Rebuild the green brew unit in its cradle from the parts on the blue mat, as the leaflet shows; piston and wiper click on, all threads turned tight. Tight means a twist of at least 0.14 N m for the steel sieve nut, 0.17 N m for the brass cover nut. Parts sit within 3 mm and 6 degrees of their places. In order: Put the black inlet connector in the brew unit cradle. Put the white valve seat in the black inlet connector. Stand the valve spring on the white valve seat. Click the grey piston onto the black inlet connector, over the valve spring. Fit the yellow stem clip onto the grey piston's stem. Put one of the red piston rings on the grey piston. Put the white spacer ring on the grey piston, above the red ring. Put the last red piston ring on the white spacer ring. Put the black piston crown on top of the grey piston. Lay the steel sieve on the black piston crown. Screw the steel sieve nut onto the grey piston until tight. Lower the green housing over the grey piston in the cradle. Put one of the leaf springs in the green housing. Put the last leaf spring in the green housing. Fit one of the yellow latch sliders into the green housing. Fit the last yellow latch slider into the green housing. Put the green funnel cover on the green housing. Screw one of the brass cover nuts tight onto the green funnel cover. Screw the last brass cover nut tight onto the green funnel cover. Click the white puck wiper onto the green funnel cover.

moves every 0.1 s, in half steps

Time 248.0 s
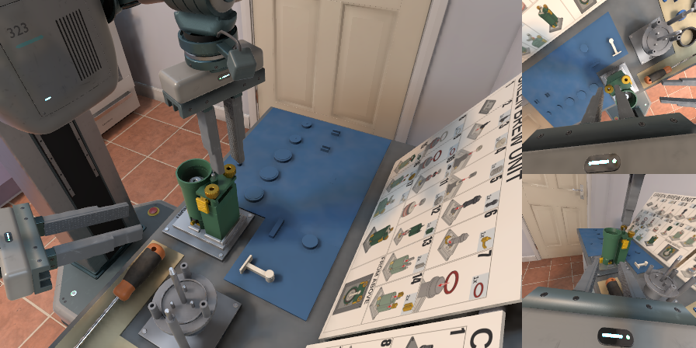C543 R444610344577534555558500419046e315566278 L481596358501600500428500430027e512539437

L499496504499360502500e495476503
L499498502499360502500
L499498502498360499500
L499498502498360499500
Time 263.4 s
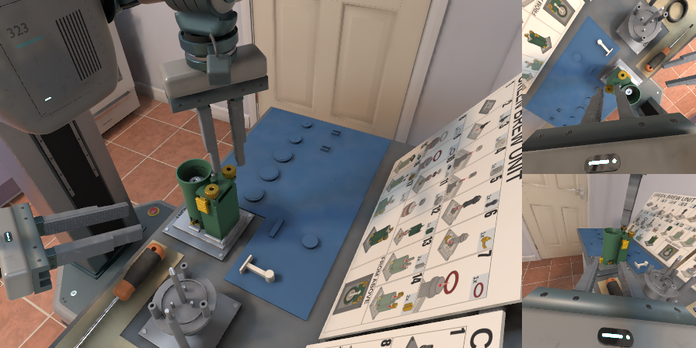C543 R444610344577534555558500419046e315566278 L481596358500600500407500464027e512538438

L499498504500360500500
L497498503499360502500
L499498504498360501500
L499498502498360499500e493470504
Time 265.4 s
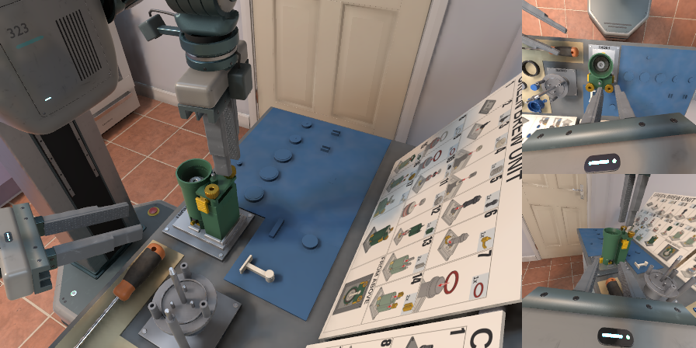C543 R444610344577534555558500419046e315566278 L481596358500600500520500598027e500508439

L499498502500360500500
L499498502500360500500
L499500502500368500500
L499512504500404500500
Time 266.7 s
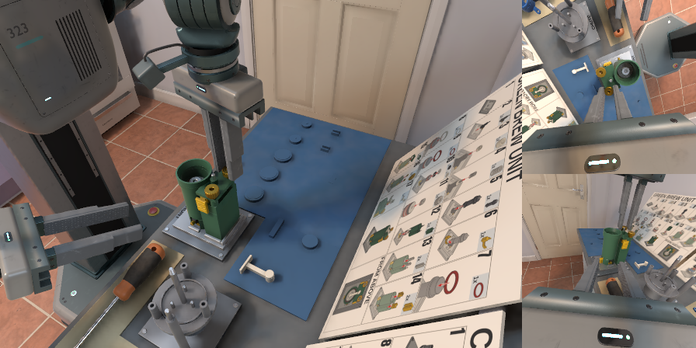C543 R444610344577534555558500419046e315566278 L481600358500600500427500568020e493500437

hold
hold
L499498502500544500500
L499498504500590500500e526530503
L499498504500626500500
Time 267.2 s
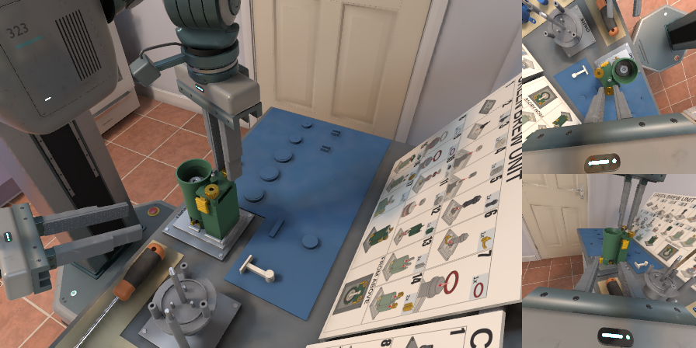C543 R444610344577534555558500419046e315566278 L481600358500600500435500576020e494502437

L499498504500636500500
L499498502500638500500
L499498502500640500500
L499498502500640500500
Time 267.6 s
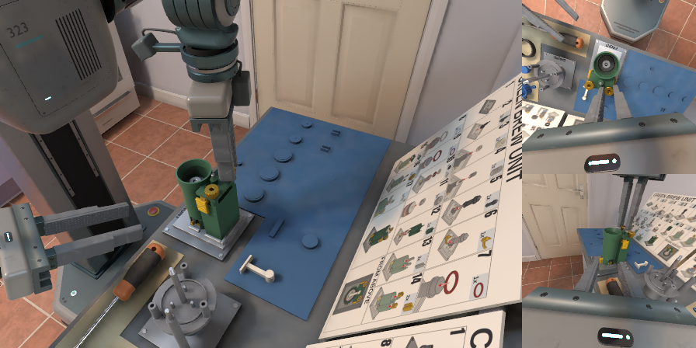C543 R444610344577534555558500419046e315566278 L481600358501600500517500599020e500509438

L499498502499640502500
L499498504499640502500e525546501
L501498504500640500500
L499498504500640500500
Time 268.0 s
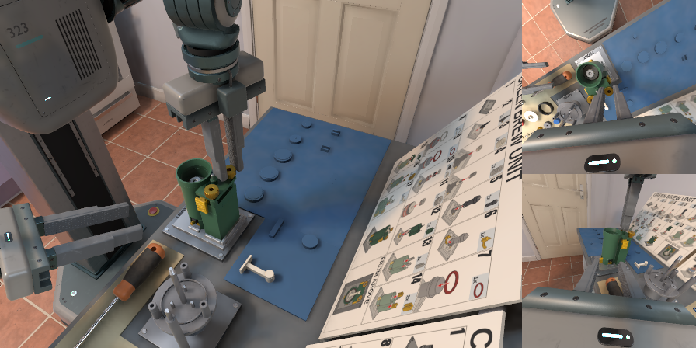C543 R444611344577534555558500419046e315566278 L481600358500600500577500564020e505517439

L499498502500640500500
L499498502500640500500
L499498502500640500500e515538498
L499498502500640500500
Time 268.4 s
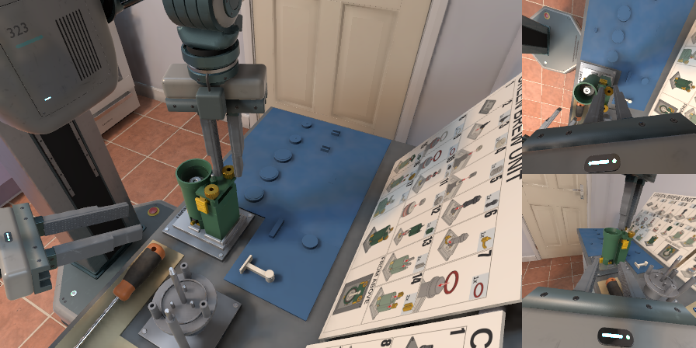C543 R444610344577534555558500419046e315566278 L481600358500600500598500479020e508524439

L499498504500642500500
L499496504500642500500
L499496504500642500500
L499498502500642500500e507530496
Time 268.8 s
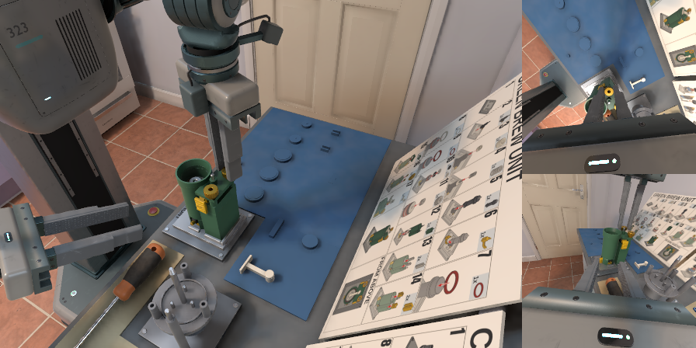C543 R444610344577534555558500419046e315566278 L481600358500600500553500415021e510530439

L499498502500642500500
L499498504500642500500
L499498504500642500500
L499498504500642500500
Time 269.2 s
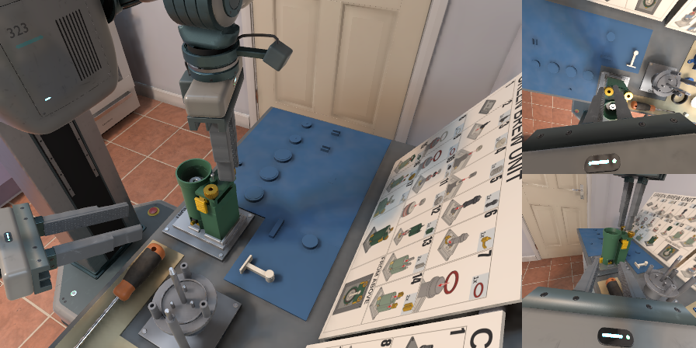C543 R444610344577534555558500419046e315566278 L481600358500600500476500403021e511535438

L499498504501644498500e504528493
L499498504501642498500
L499498504501642498500
L499498504500642500500e502520494
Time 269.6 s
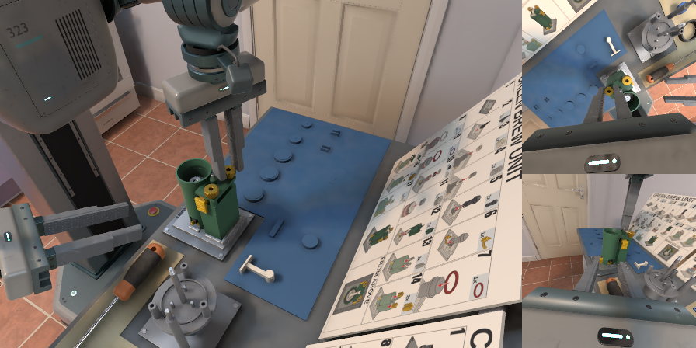C543 R444610344577534555558500419046e315566278 L481600358500600500413500451021e512539438

L499500502500634500500
L499500504500598500500
hold
L499500502500520500500
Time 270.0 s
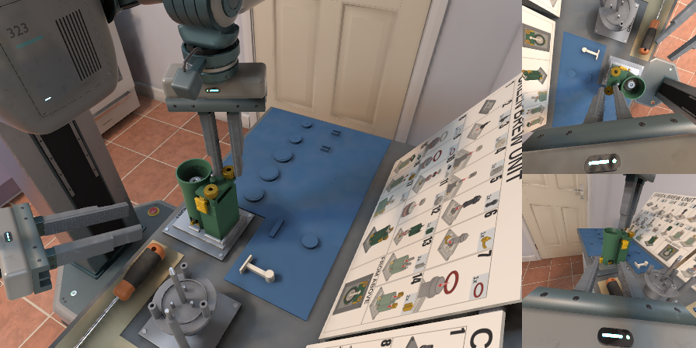C543 R444610344577534555558500419046e315566278 L481600358500600500400500507020e512541437

hold
hold
hold
L499500502500502500510
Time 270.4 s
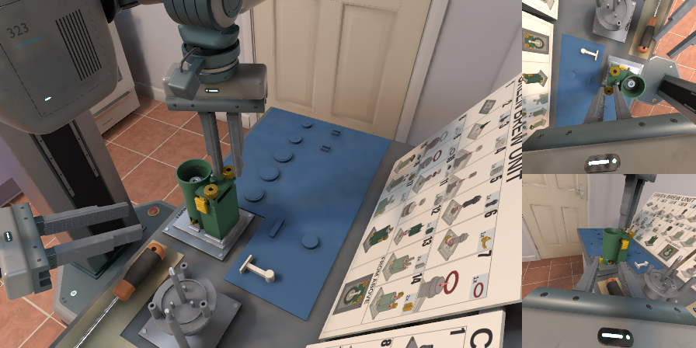C543 R444610344577534555558500419046e315566278 L481600358500600500401500511020e512542437

L499500502500502500507
L499498504
hold
L499484504
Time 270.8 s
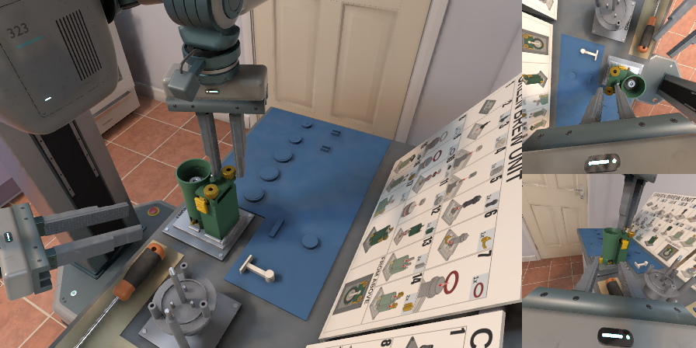C543 R444611344577534555558500419046e315566278 L481600358500600500401500512027e512542437

L499462504
L507458491498486499500
L517478469498462499500
L528510445500436500500
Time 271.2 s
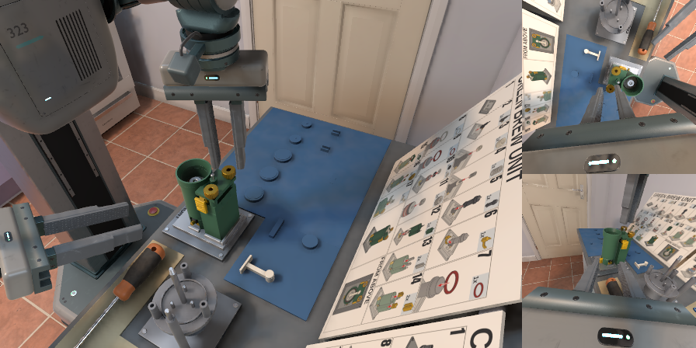C543 R444610344577534555558500419046e315566278 L482595358500600500400500509027e511539437

L534534430500420500500
L537548425500414500500
L538552423499412498500
L539558426499412498500
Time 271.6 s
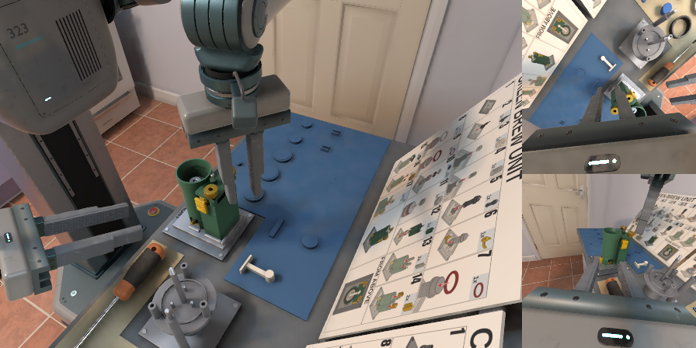C543 R444611344577534555558500419046e315566278 L488602345499600501409500459027e507542427

L539564426499412498500
L535576433498420499500
L528588445498434499500
L519588462498454499500
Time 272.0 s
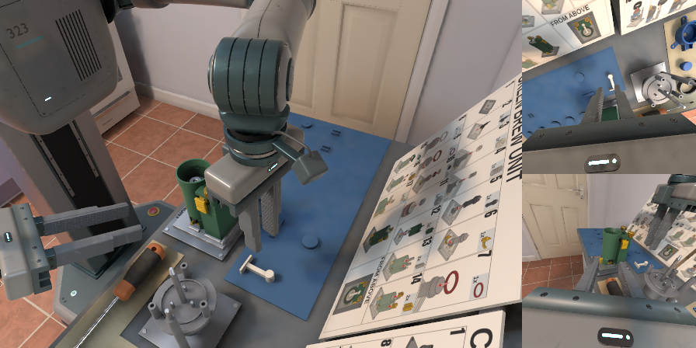C543 R444610344577534555558500419046e315566278 L494612334500600501434500425027e502548418

L510576480499474498500
L506552493
hold
L499508502
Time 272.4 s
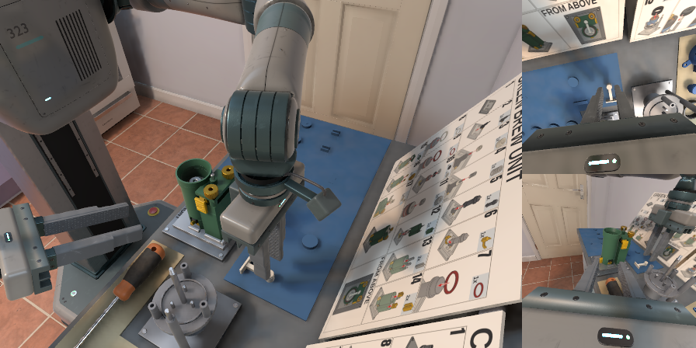C543 R444611344577534555558500419046e315566278 L496624330500600501446501416027e501554415

L499500502498500499500
hold
hold
L499516504
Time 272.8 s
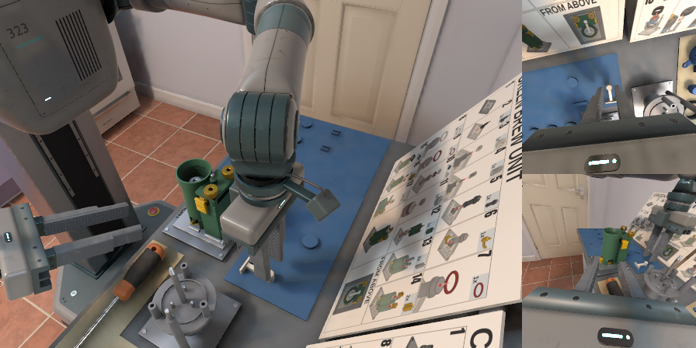C543 R444610344577534555558500419046e315566278 L496625330500600500446500416027e501555415

L499532504
L499542504
L499538502
L498524501
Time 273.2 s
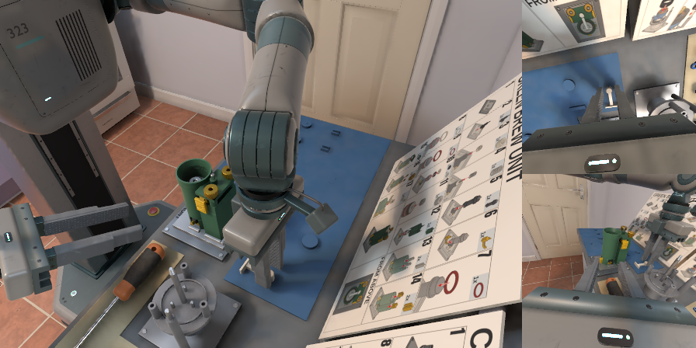C543 R444611344577534555558500419046e315566278 L496631330500600500446500416027e501558415

hold
hold
hold
L499498502500500500473
hold
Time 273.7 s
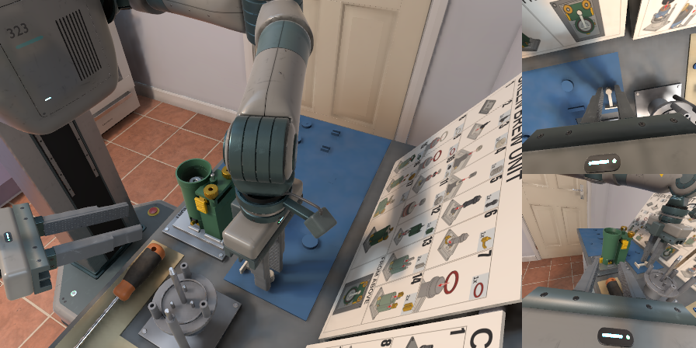C543 R444610344577534555558500419046e315566278 L496632330500600500446500416025e501559415

hold
hold
L499484504
L499462504
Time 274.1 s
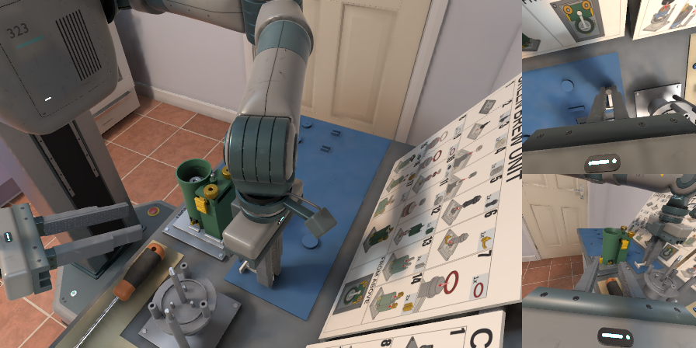C543 R444611344577534555558500419046e315566278 L496632330500600500446500416014e501559415

L501430504
L499402504
L496382505
L493370511
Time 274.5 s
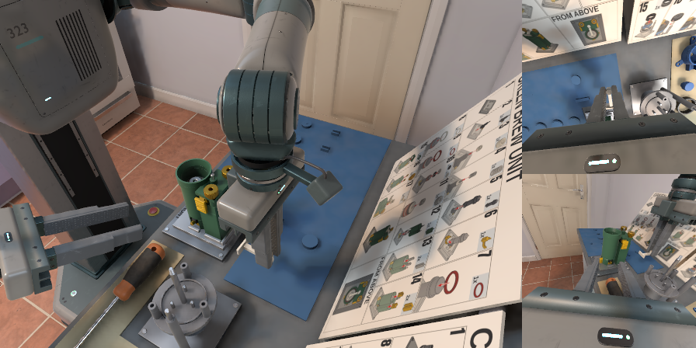C543 R444610344577534555558500419046e315566278 L496619330500600500446500416014e501551416

L481372524e496422513
L467380545500498500500
L448400567
L435422584
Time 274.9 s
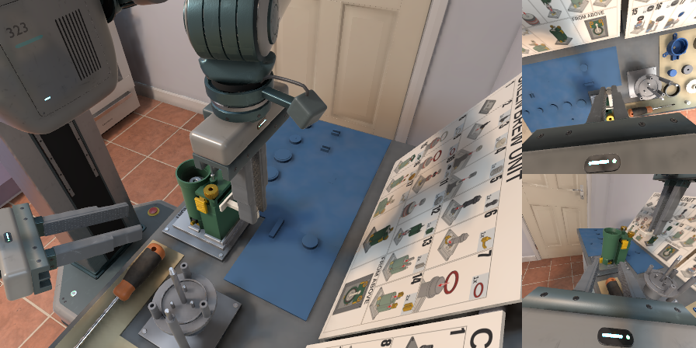C543 R444610344577534555558500419046e315566278 L490597337501600499447500415014e502538420

L426442596501498502500
L423458599501496502500
L432478589503496505500
L448506567505498505500
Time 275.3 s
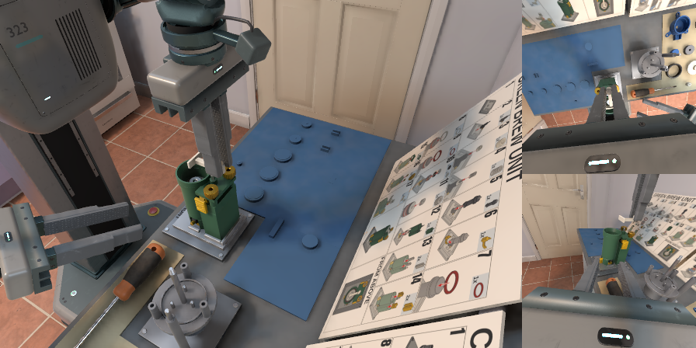C543 R444610344577534555558500419046e315566278 L478590352501600499449500414014e507532431

L468522541
L485522519503500505500
hold
hold
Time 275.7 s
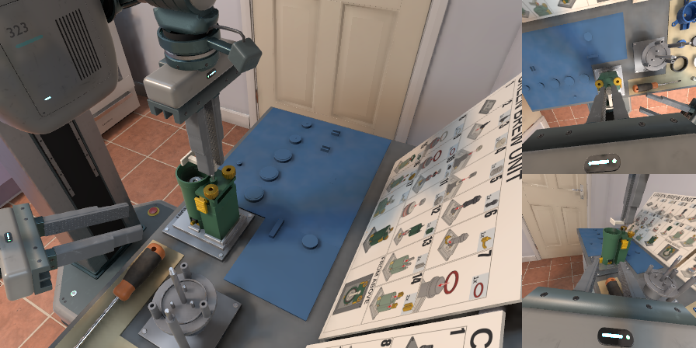C543 R444611344577534555558500419046e315566278 L476594355498600501449500414014e509534433

hold
L496506505500500500500
L496512505
L496518505
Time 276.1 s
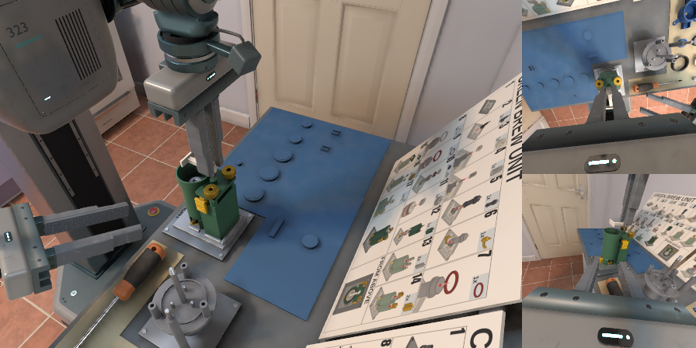C543 R444610344577534555558500419046e315566278 L475595355498600501449500414014e509535433

L497518503
L499514504
hold
L499504504
hold
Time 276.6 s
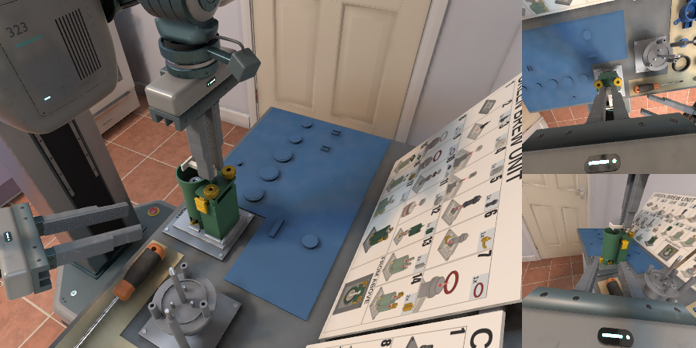C543 R444610344577534555558500419046e315566278 L475597355498600501449500414014e509536433

hold
L499498504
L499492504
L499490504502498501500
hold
L501500504
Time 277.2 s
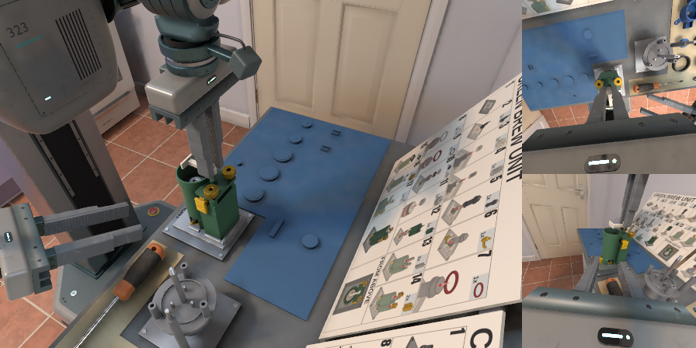C543 R444610344577534555558500419046e315566278 L475596355498600502449500414014e509535433

L501508504
L501510504
hold
hold
L499498504
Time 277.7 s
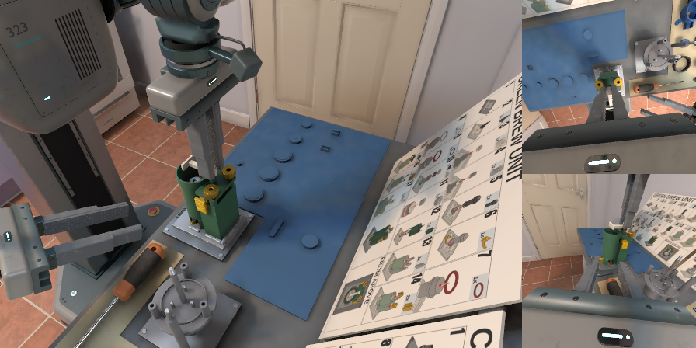C543 R444610344577534555558500419046e315566278 L475596355498600501449500414014e509536433

L499494504
L499492502502500501500
hold
L499500502
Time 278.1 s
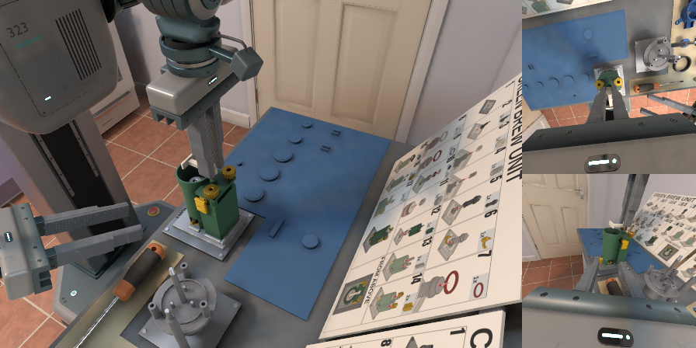C543 R444610344577534555558500419046e315566278 L475596355498600502449501414014e509536433

L499508502e499502498
L499510502e500502500
hold
hold
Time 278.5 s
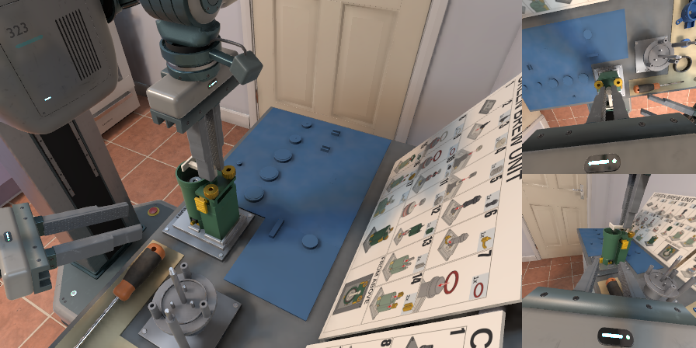C543 R444610344577534555558500419046e315566278 L475597355498600502449500414014e509535433

hold
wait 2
L499506504
L499516504
L499522504
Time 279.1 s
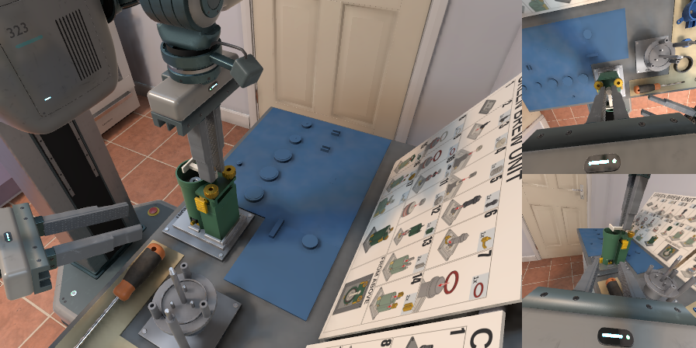C543 R444610344577534555558500419046e315566278 L475598355498600502449501414014e509536433

L499522504
L499522504
hold
L500514506
L500506506
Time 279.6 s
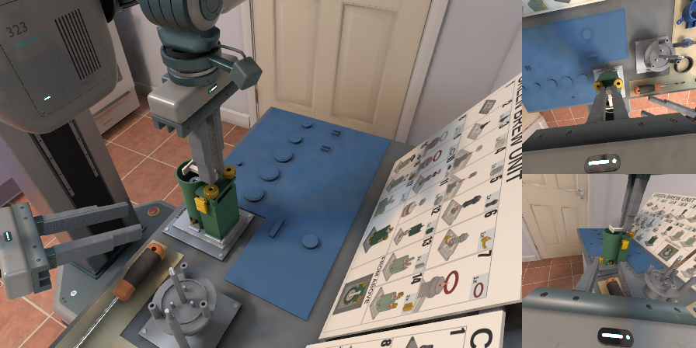C543 R444610344577534555558500419046e315566278 L475599355498600501449500414014e509537433

L500500506
L498494506
L498492506
hold
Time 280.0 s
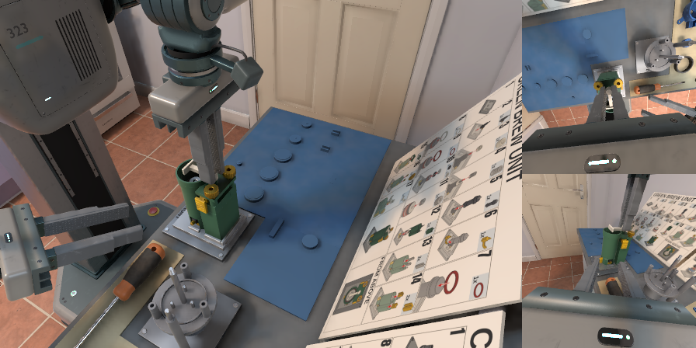C543 R444611344577534555558500419046e315566278 L475599355498600502449500414014e509537433

L499492504
hold
hold
hold
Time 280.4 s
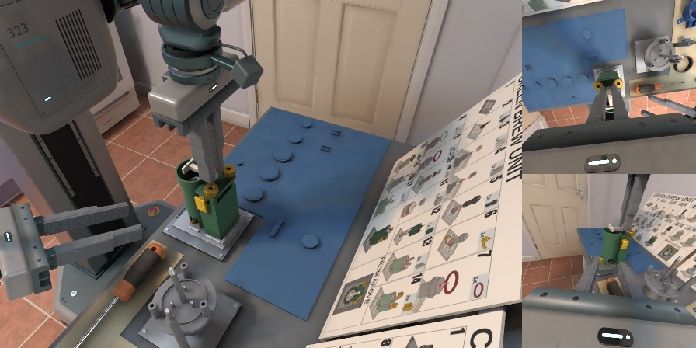C543 R444610344577534555558500419046e315566278 L475598355497600502449500414014e509536433

L499496504
L499498504
L499500504
L499502504
L499502504
L499500504500500500510
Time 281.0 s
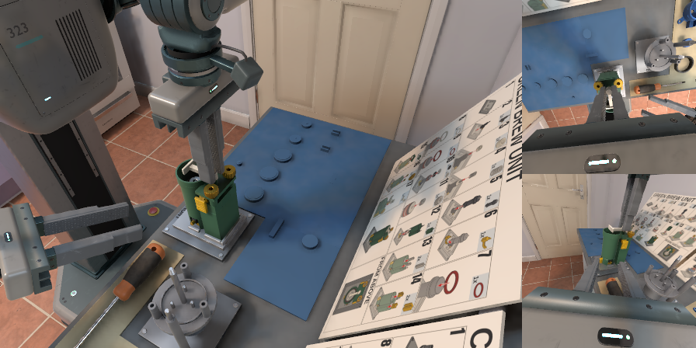C543 R444610344577534555558500419046e315566278 L475599355498600502449500414014e509536433

L499500504500500500508
hold
hold
L499496504
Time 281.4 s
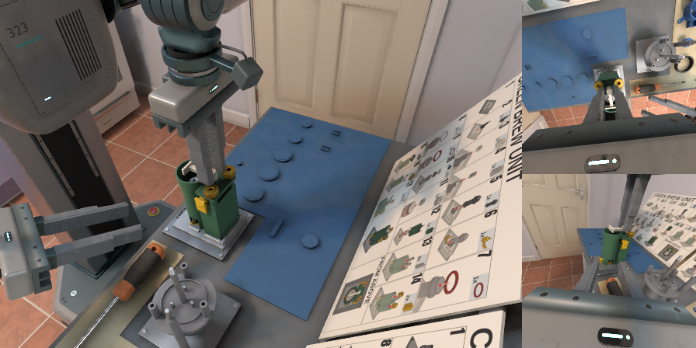C543 R444610344577534555558500419046e315566278 L475599355497600502449500414022e509537433

L499478504
L498454506
L500430516
L500420531500500500528
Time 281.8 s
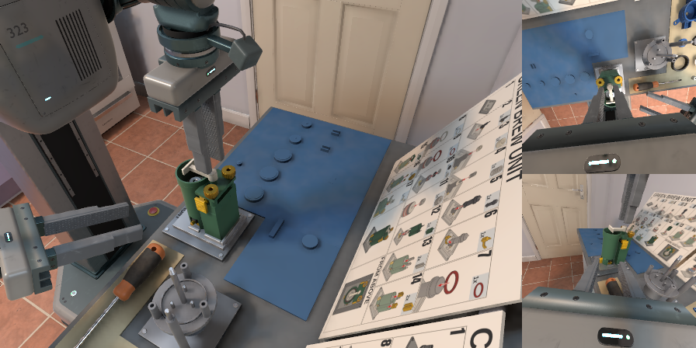C543 R444610344577534555558500419046e315566278 L475593356497600502449500414022e509534433

L500416546
L500420552
L501432548
L500448537
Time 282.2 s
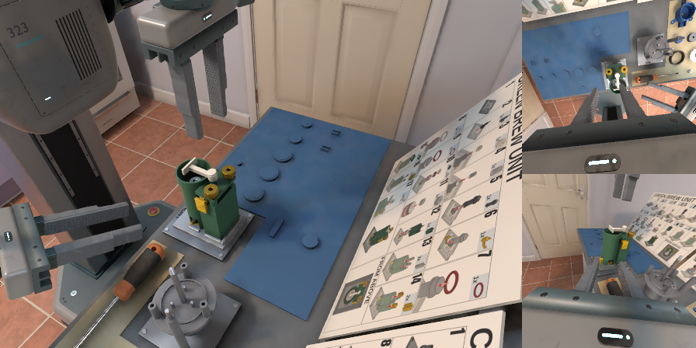C543 R444610344577534555558500419046e315566278 L475579364497600502450500414050e509526440

L500470523e498480514
L501484513
L500494506
hold
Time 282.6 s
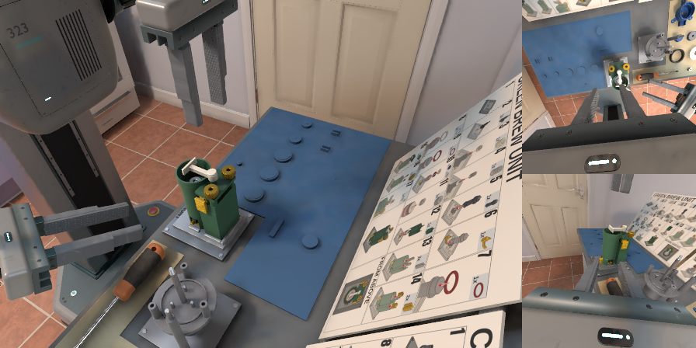C543 R444610344577534555558500419046e315566278 L475576366497600502449500414050e509524442

hold
hold
hold
hold
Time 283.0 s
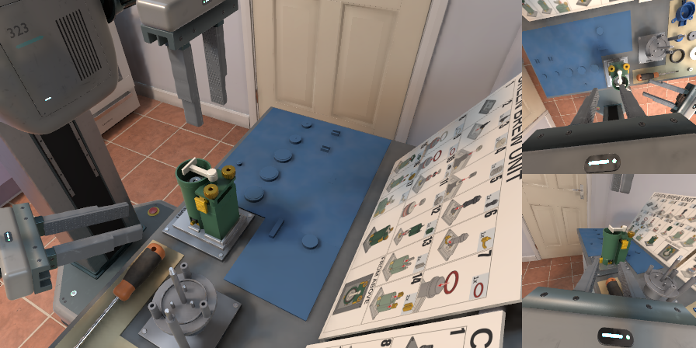C543 R444610344577534555558500419046e315566278 L475576366497600502449500414050e509524442

hold
hold
hold
hold
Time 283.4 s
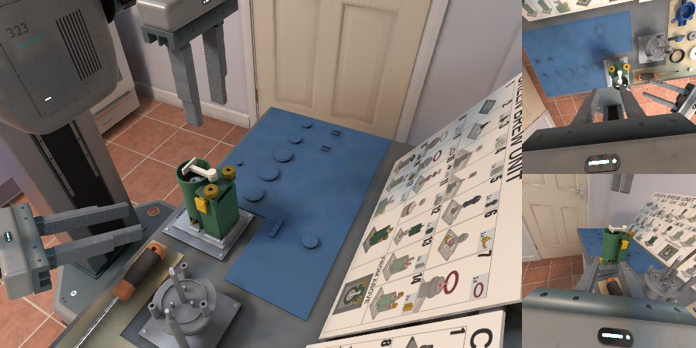C543 R444610344577534555558500419046e315566278 L475576366497600502450500414050e509524442

done
